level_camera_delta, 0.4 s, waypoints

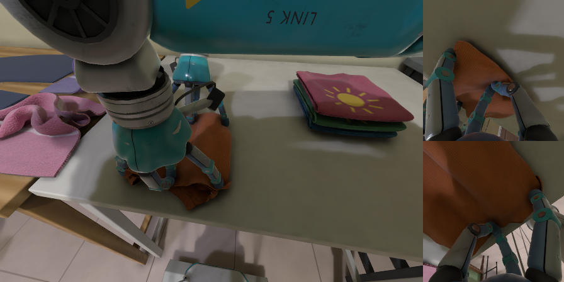R -65 215 132, 0 100 2, -14 2 -99, 0, tips 0 -4 123, 76 0 121, 0 4 123, -76 0 122. L -44 226 290, -7 90 -42, 13 43 89, 0, tips 0 4 123, 76 0 121, 0 -4 123, -77 0 121. Base. Head 9 46. Camera 243, 0 72 70, 100 0 0

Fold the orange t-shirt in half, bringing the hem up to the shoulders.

R499500492497500501501t500511493i500500500m500483489r500500500 L500501500500500500501t500491493i499500500m500517489r501500501 B500500500
